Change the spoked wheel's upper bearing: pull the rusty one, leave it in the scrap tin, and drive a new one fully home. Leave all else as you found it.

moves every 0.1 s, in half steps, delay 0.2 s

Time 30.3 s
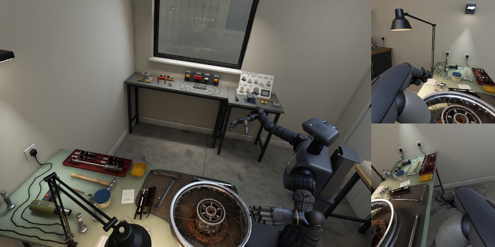C533 R618706555473560425406502535096t515488623i521606624m504606625r487607622l472604602e706730617 L610706396444560557583541539096t515512623i521394624m504394625r487393622l472396602e681765380

hold
R500496500 L500496500
R500486500e500486500 L500486500e500486500
R500472500e500472500 L500472500e501472502
R502460499e500460500 L502460499e500460500
R502450499e497454499 L502452499e496452495
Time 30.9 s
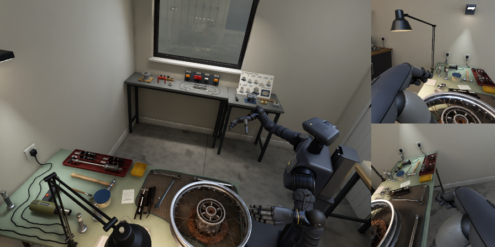C533 R618703555473560425407502535096t515488623i521606624m504606625r487607622l472604602e706728617 L610704396444560557583540539096t515512623i521394624m504394625r487393622l472396602e681763379

R500450500e496454499 L500452500e496452495
R500456500e498458501 L498454501e499456496
R500460500e500460500 L500458500e499458498
R500464500e502462499 L501462502e501464502
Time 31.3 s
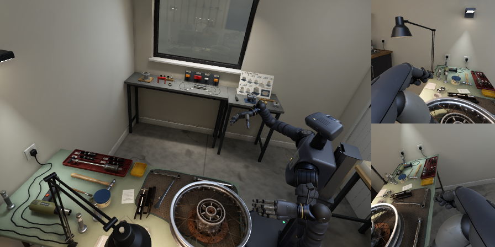C533 R618693554472560425407502535096t515488623i521606624m504606625r487607622l472604602e705719617 L610693396444560557583540539096t515512623i521394624m504394625r487393622l472396602e680753379

R500462500e500460500 L501460502e501462502
R500460500e500460500 L500460500e501460502
R500458500e500460500 L500460500e501460502
R500458500e500458500 L500460500e501460502
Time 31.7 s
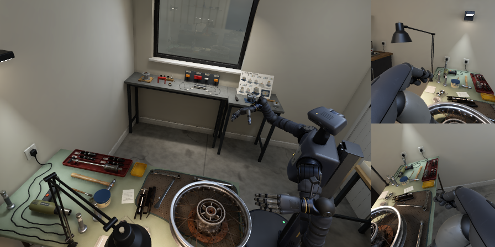C533 R618684555473560425407502535096t515488623i521606624m504606625r487607622l472604602e705710617 L610684396444560557583541539096t515512623i521394624m504394625r487393622l472396602e680744379

R500458500e503458501 L502460499e500460500
R501462502e503462501 L502462499e503462501
R501472502e504468501 L500470500e506468506
R500484500e504480501 L500484500e507482508
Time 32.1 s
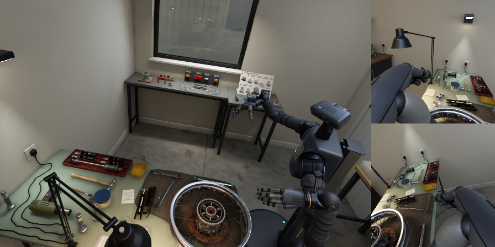C533 R618675554473560425406502535096t515488623i521606624m504606625r487607622l472604602e705700617 L611675396444560557583540539096t515512623i521394624m504394625r487393622l472396602e680735379

hold
hold
hold
hold
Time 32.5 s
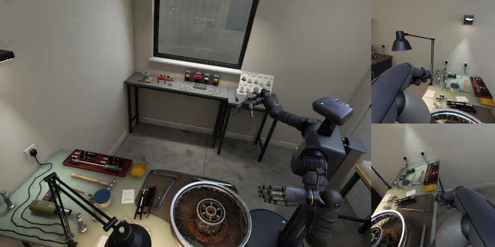C533 R618672555473560425406502535096t515488623i521606624m504606625r487607622l472604602e706696617 L611672396444560557583541539096t515512623i521394624m504394625r487393622l472396602e681731380

hold
R502498499
R501498497496500499500
R503496495491500499500
R503494491484502497500
R504492488478502497500e509504503
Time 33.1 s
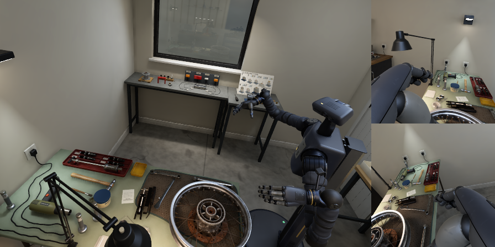C533 R618672554473559424407502535096t515488623i521606624m504606625r487607622l472604602e706696617 L611672396444560557583541539096t515512623i521394624m504394625r487393622l472396602e681731380

R506488485469502496500e511508503
R510484484462502494500e513512502
R511482482457502491500e513512502
R511478484451502487500e516512503
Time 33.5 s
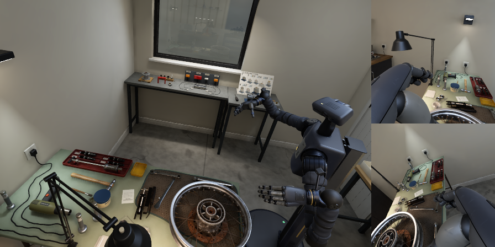C533 R619669551473546415407511536096t515488623i521606624m504606625r487607622l472604602e707697617 L611672396444560557583541539096t515512623i521394624m504394625r487393622l472396602e681731380

R514474485444502485500e517516501
R515470487437502483500e519520500
R515466493432500478500e522520501
R516464499426498474500e523520501
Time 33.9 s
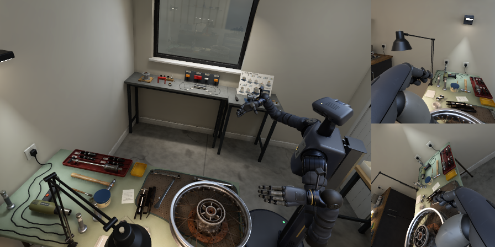C533 R622663547474514404410532529096t515488623i521606624m504606625r487607622l472604602e711700618 L610672396444560557583540539096t515512623i521394624m504394625r487393622l472396602e681731380

R516462505421498471500e525522500
R515462514418496468500e527522499
R516462522414494463500e527520499
R513466532409492461500e529520499
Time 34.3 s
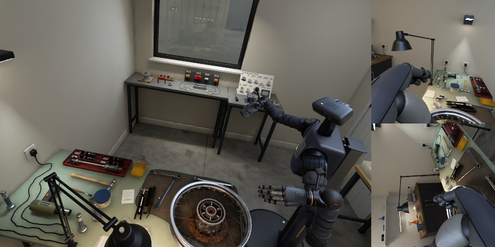C533 R625653547472465411419558503096t515488623i521606624m504606625r487607622l472604602e716705618 L611672396444560557583541539096t515512623i521394624m504394625r487393622l472396602e681731380

R511472540405490460500e533522498
R508478548401486457500e533520498
R506488555399482456500
R505496559397480456500
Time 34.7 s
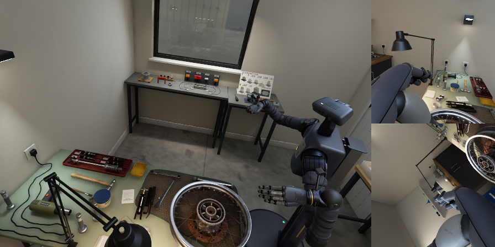C533 R627644555459424449439564454096t515488623i521606624m504606625r487607622l472604602e723709618 L611672396444560557583540539096t515512623i521394624m504394625r487393622l472396602e681731380

R502506565395480457500
R501516565394478459500
R501528565392478460500
R500538563391478463500e537512496
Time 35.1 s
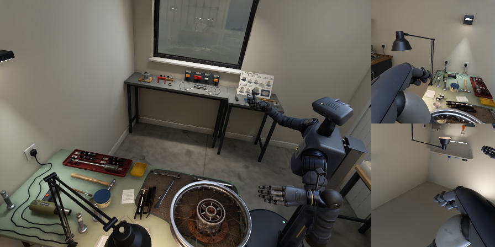C533 R627643570435424505466523409096t515488623i521606624m504606625r487607622l472604602e731712618 L611672396444560557583540539096t515512623i521394624m504394625r487393622l472396602e681731380

R501546561390480467500e535508497
R504552558389482471500e534508495
R505560553391484475500e534504495
R508564548394488478500e532502496
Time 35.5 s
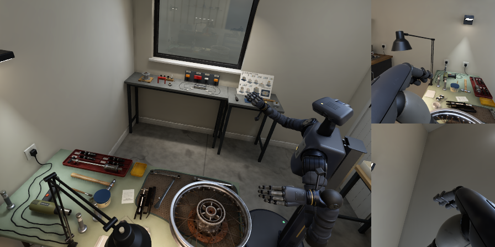C533 R627653586414468540478452415096t515488623i521606624m504606625r487607622l472604602e739715617 L611672396444560557583541539096t515512623i521394624m504394625r487393622l472396602e681731380

R510568543394492480500e530502496
R513570538398496483500e531498498
R516572535403500486500e530496496
R521572531408506488500e528496497
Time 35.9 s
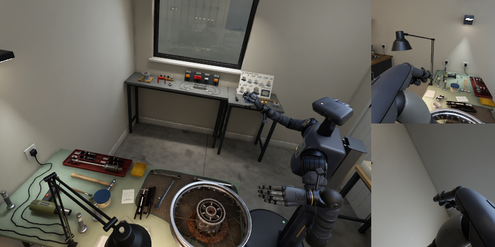C533 R628669597409518537472407475096t515488623i521606624m504606625r487607622l472604602e746716616 L611672396444560557583540539096t515512623i521394624m504394625r487393622l472396602e681731380

R523572526413510491500e527496498
R524570522419514491500e523494499
R527568518425516491500e520492498
R528564516430518494500e520494498
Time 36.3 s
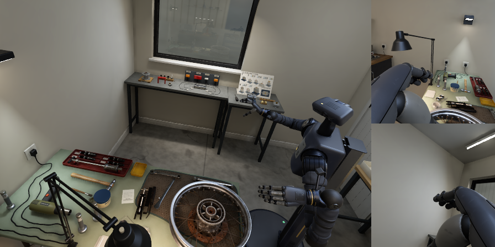C533 R633686603412545515465417542096t515488623i521606624m504606625r487607622l472604602e753715615 L611672396444560557583541539096t515512623i521394624m504394625r487393622l472396602e681731380

R530558513439522493500e517494501
R531554511445522493500e515492499
R530550507452522495500e515494499
R529544505458520495500e515494499
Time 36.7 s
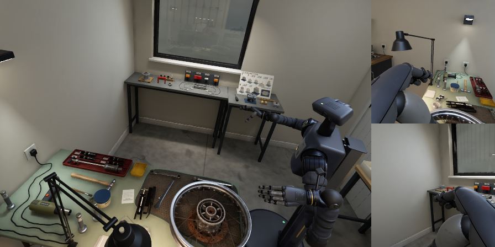C533 R639701606416554500470453583096t515488623i521606624m504606625r487607622l472604602e758714614 L611672396444560557583541539096t515512623i521394624m504394625r487393622l472396602e681731380

R527540506465518495500e510494499
R525534504473518494500e508496499
R520526502477516495500e504496501
R515520501482512497500e504496501
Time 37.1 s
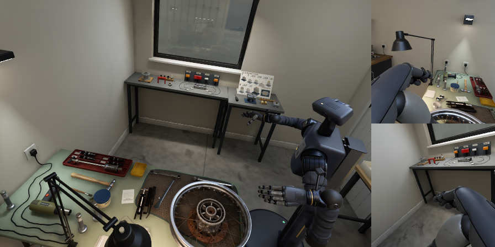C533 R646712607417556495484485597096t515488623i521606624m504606625r487607622l472604602e761713614 L611672396444560557583541539096t515512623i521394624m504394625r487393622l472396602e681731380

R511516501489508497500
R506508500493504498500
R503502501
hold
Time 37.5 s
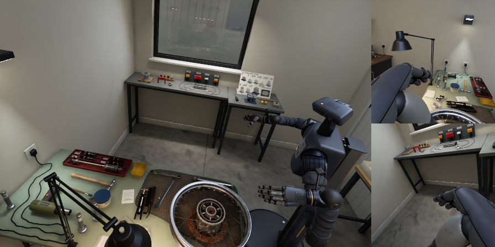C533 R649716608418557495493499600096t515488623i521606624m504606625r487607622l472604602e762712614 L611672396444560557583541539096t515512623i521394624m504394625r487393622l472396602e681731380

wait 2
L498500501
L495502504502500499500
L492506507503500497500
L486510509503500495500e489504504
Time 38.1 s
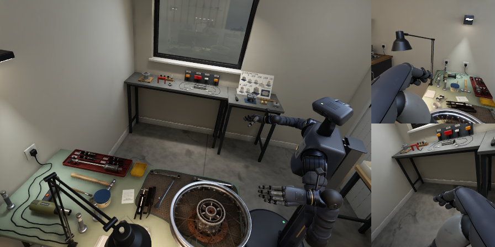C533 R650717608418557495494500600096t515488623i521606624m504606625r487607622l472604602e762712614 L610672396444560557583541539096t515512623i521394624m504394625r487393622l472396602e681731380

L481514513504500492500e483504506
R500500500 L477518518506500492500e484506508
L474522523508500491500e484506508
L471526527507500489500e482506508
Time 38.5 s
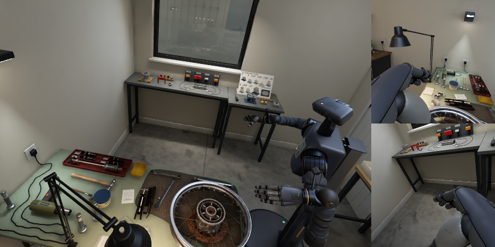C533 R650717608418557495494500600096t515488623i521606624m504606625r487607622l472604602e763712614 L608675398446561558584536540096t515512623i521394624m504394625r487393622l472396602e679731380

L466528532508500487500e478506509
L464530537508500485500e475506513
L461532542508500485500e473506513
L461534549510500484500e471508514
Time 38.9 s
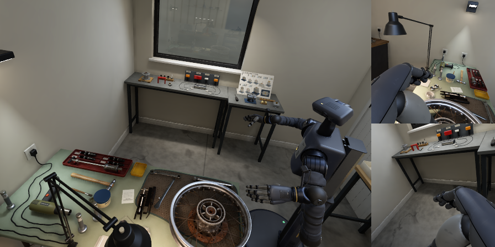C533 R650717608418557495494500600096t515488623i521606624m504606625r487607622l472604602e763712614 L601680404452562562587526541096t515512623i521394624m504394625r487393622l472396602e675733382

L463536554509498482500e471508514
L463536559507498483500e470506516
L464538564507498483500e468506519
L468538570507496483500e467508521
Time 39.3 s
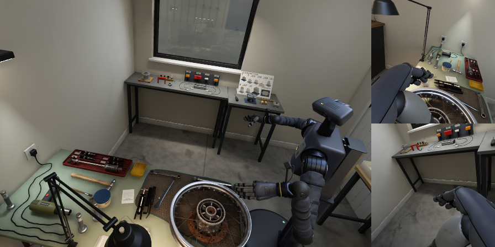C533 R650717608418557495494500600096t515488623i521606624m504606625r487607622l472604602e763712614 L593688415460563566589512543096t515512623i521394624m504394625r487393622l472396602e668734386

L471536573506496485500e465506522
L473534576504498486500e465504522
L478534579504496486500e465502522
L483532582503496489500e465500522
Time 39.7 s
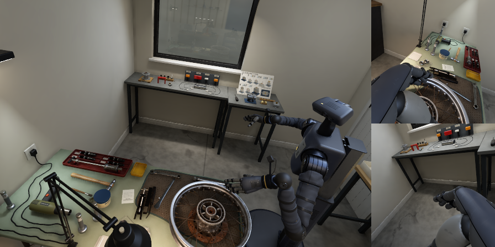C533 R650717608418557495494500600096t515488623i521606624m504606625r487607622l472604602e763712614 L586696431466564569589499545096t515512623i521394624m504394625r487393622l472396602e661735390

L487530582501496491500e463500523
L492526583499496492500e462500525
L497524581500496494500e464496525
L501524580501496496500e468494523
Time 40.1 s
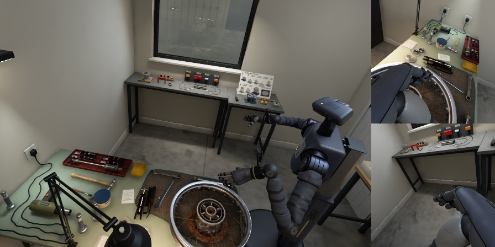C533 R650717608418557495494500600096t515488623i521606624m504606625r487607622l472604602e763712614 L582704449470566569587490548096t515512623i521394624m504394625r487393622l472396602e653736395

L507522578499496498500e468494523
L510518575498496501500e468492523
L513516570499496503500e470492523
L516516566501496504500e473492520
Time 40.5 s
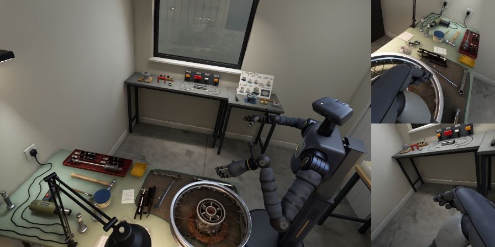C533 R650717608418557495494500600096t515488623i521606624m504606625r487607622l472604602e763712614 L581709464470567568585487550096t515512623i521394624m504394625r487393622l472396602e645735401

L518514561501496504500e473490520
L521512556499498504500e473490520
L523510551500498506500e476490516
L522510547503498508500e478490516
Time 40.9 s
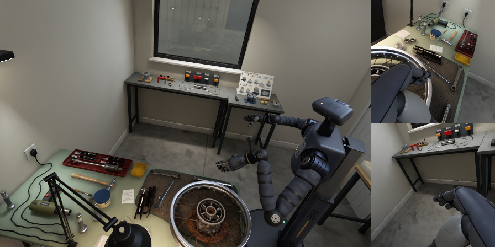C533 R650717608418557495494500600096t515488623i521606624m504606625r487607622l472604602e763712614 L585713481466567566583489554096t515512623i521394624m504394625r487393622l472396602e638732405

L522508541503500508500e479488513
L522508535503500508500e484488514
L521506531503500508500e485488511
L520506529503500508500e485488511
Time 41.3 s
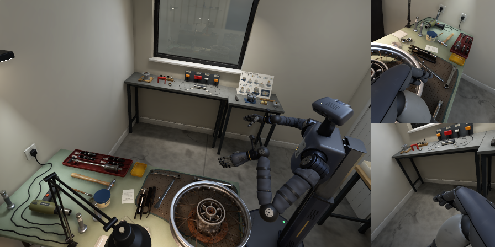C533 R650717608418557495494500600096t515488623i521606624m504606625r487607622l472604602e763712614 L590715492461564566583494555096t515512623i521394624m504394625r487393622l472396602e633730409

L519506525502500506500e485490511
L517504520502500506500e488492508
L516504516502500506500e489492506
L513504513503500503500e491494505
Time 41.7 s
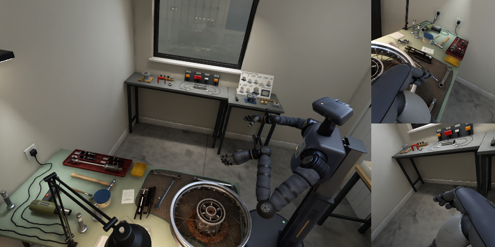C533 R650717608418557495494500600096t515488623i521606624m504606625r487607622l472604602e763712614 L594716498457561567583498556096t515512623i521394624m504394625r487393622l472396602e630728412

L509502510503500503500e495496504
L507500508e494496502
L506502504
hold
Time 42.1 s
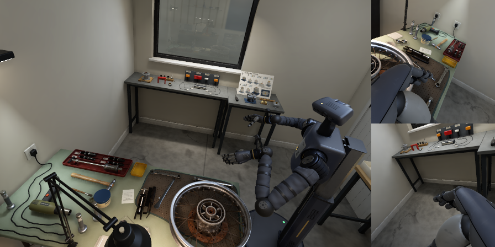C533 R650717608418557495494500600096t515488623i521606624m504606625r487607622l472604602e763712614 L597717501455558568583499556096t515512623i521394624m504394625r487393622l472396602e628727413

hold
hold
B500500498
B501500492
B502500483
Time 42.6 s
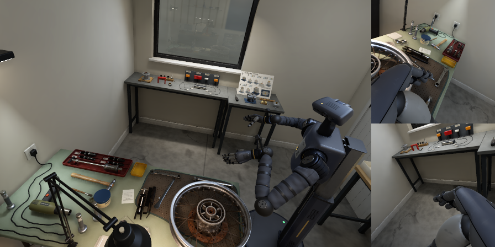C533 R650717608418557495494500600096t515488623i521606624m504606625r487607622l472604602e763712614 L597717502455558568583500556096t515512623i521394624m504394625r487393622l472396602e628726414

B504500473
R503500501 L501500504 B505500464
B506500455
R501500502 L501500502501502502500 B507500447
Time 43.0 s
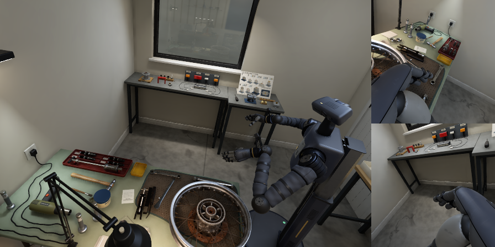C533 R655717612418557499498500600096t515488623i521606624m504606625r487607622l472604602e768712612 L598717508458557570586499552096t515512623i521394624m504394625r487393622l472396602e624726419

R503500501 L501498502 B508500441
B509499435
B510499430
B510499427
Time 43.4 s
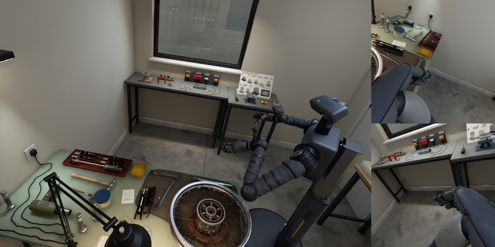C533 R673717623419557512514500599096t515488623i521606624m504606625r487607622l472604602e785711606 L600717531470557576593500537096t515512623i521394624m504394625r487393622l472396602e612726437

R501500502500502500500 B510499424
R502500499 L502500499 B511499422
B511499421
B510499422
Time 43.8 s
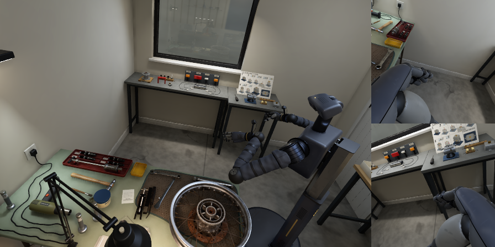C533 R702717635424557530536500593096t515488623i521606624m504606625r487607622l472604602e807712592 L610717561488557581599500515096t515512623i521394624m504394625r487393622l472396602e600726467

B510499423
B510499426
B510499431
B509499436
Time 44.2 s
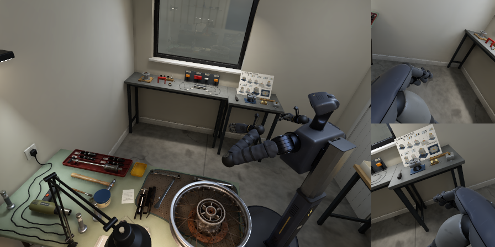C533 R735717639433557548558500581096t515488623i521606624m504606625r487607622l472604602e827712573 L628717590508557582600500491096t515512623i521394624m504394625r487393622l472396602e596726501

B508499442
B507499448
B506499456
R498500501 L497500499 B505500464
